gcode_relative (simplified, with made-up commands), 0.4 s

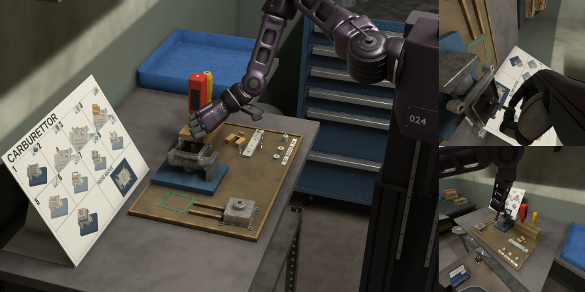R 104 -580 1043, -4 -75 -66, 100 -2 -3, 1, tips 15 29 90, 15 46 92, 6 37 57, -8 35 51, -18 34 46. Base. Camera 1548 127 2002, -78 -34 -53, -41 91 1

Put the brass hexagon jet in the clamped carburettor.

G91 G1 X2.8 Y-3.2 Z-12.1 A-1.4 B-1.3 C-1.7 S0.0
